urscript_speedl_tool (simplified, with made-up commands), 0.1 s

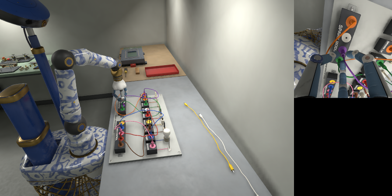R -214 607 1001, 1 100 0, 99 -1 -15, 22, tips 0 -19 147, 17 9 147, -17 9 146. Base. Camera 702, -4 52 85, 100 7 0

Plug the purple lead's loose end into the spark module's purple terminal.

speedl(in_tool([0.000, 0.000, 0.000, 0.00, 0.00, 0.00]), a=5)
rq_move(215)
set_thumb([0.000, 0.000, 0.000])
set_index([0.000, 0.000, 0.000])
set_middle([0.000, 0.000, 0.000])
set_base([0.000, 0.000, 0.00])
